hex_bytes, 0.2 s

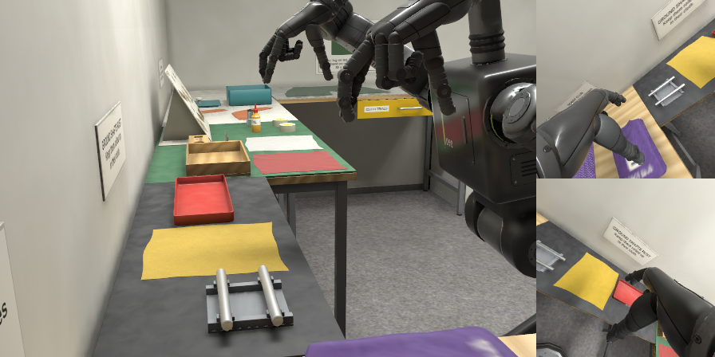R 53 94 1084, 0 100 0, -100 0 -8, 96, tips 15 -12 123, 23 106 124, 6 106 125, -10 40 67, -21 39 60. L 147 96 649, 0 100 0, 100 0 8, 96, tips 15 12 123, 23 -106 124, 6 -106 125, -10 -40 66, -21 -39 60. Base. Camera 1212, -1 26 96, 100 3 0

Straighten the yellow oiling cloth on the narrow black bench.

8008008008008008000008008008008008008008008008008008008008008008007CD7C68917F38427A2000800800800800800800800800800800800800800800800800800800
